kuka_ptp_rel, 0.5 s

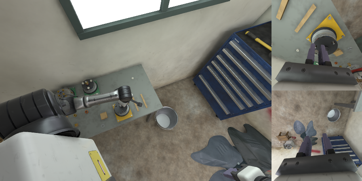R joints 98 56 -105 129 -92 80 -98, 399 -230 429, 0 1 -100, 16 99 1, 35. L joints -13 30 -14 116 22 -96 134, 294 307 122, -2 6 -100, -94 -34 0, 14. Torso joints 572. Base. Head 54 65. Camera 195 49 899, 24 34 -91, 81 -58 0

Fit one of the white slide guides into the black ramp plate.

L: PTP_REL {A1 -0.44, A2 0.63, A3 -0.51, A4 -2.06, A5 0.07, A6 2.84, A7 -2.12}
L: GRIP(12.6)
